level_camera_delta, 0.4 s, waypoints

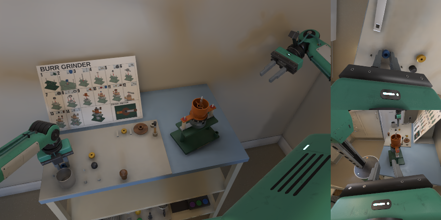R 415 538 728, -75 48 -46, -52 -1 85, 36. L -382 811 481, 0 100 1, 88 0 48, 23. Base. Camera 841, 2 71 70, 100 -3 0

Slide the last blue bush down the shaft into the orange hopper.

R500500500 L519478506500500500477 B500500500
